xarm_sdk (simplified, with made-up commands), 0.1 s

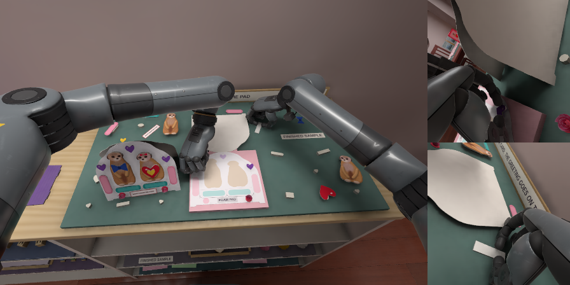R 650 -166 11, 0 0 -100, 59 81 0, 3, tips 17 32 107, 25 57 109, 6 45 65, -13 42 58. L 456 43 33, -17 -18 -97, 86 -50 -6, 6, tips 17 -29 108, 25 -59 109, 6 -44 65, -13 -42 58. Base. Camera 126 0 554, 63 0 -77, -1 -100 0
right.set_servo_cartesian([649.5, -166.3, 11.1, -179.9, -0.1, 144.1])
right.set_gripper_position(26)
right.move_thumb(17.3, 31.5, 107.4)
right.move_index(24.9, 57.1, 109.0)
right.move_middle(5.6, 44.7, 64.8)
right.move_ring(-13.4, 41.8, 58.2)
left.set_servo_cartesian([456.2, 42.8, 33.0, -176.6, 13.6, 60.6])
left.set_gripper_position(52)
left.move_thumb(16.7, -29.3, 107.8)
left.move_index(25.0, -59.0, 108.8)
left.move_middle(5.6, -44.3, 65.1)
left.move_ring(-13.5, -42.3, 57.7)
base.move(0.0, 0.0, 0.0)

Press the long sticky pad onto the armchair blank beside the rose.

right.set_servo_cartesian([649.6, -166.9, 9.7, -179.8, -0.1, 144.1])
right.set_gripper_position(0)
right.move_thumb(18.2, 35.3, 106.2)
right.move_index(24.9, 53.5, 107.8)
right.move_middle(5.6, 44.8, 64.7)
right.move_ring(-13.2, 41.1, 58.8)
left.set_servo_cartesian([457.4, 42.7, 29.9, -176.6, 13.6, 60.5])
left.set_gripper_position(0)
left.move_thumb(18.0, -34.0, 105.6)
left.move_index(25.0, -55.1, 106.8)
left.move_middle(5.6, -44.3, 65.0)
left.move_ring(-13.4, -42.3, 57.6)
